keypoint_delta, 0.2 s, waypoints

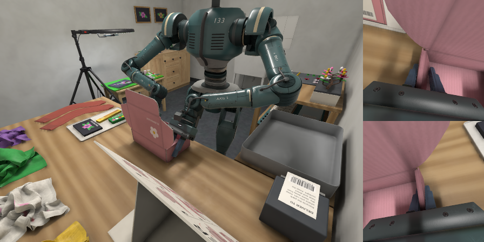R -195 427 626, -42 78 -47, -74 0 67, 9. L -47 423 489, -44 77 -46, -73 -1 68, 28. Base. Camera 450, -1 51 86, 100 2 0

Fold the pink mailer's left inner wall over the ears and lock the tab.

R500509500493496501500496496 L502499497508501491491501507 B500500500
